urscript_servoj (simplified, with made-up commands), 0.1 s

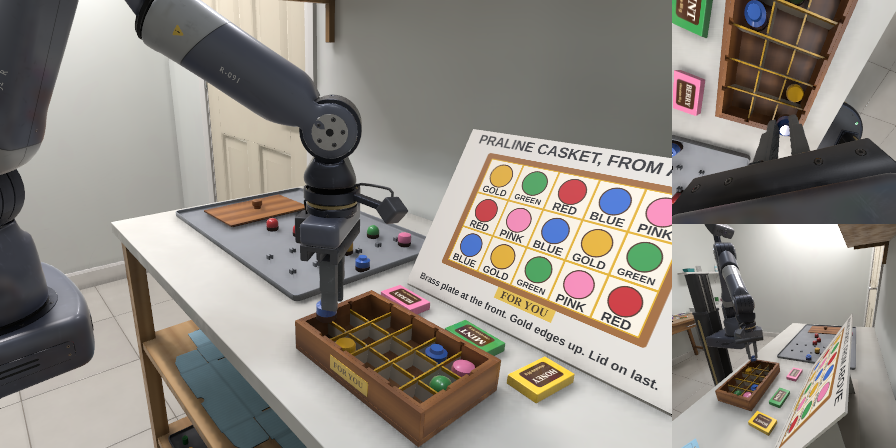R joints 46 40 83 0 57 14, 392 -346 87, 1 0 -100, -87 -50 0, 17. Torso joints 426. Base. Camera 9 -754 393, 65 68 -34, 72 -69 1
servoj([0.8074, 0.7009, 1.4431, 0.0032, 0.9902, 0.2389])
rq_move(216)
set_torso([0.426])
set_base([0.000, 0.000, 0.0000])

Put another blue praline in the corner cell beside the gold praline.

servoj([0.8090, 0.7142, 1.4510, 0.0033, 0.9689, 0.2373])
rq_move(223)
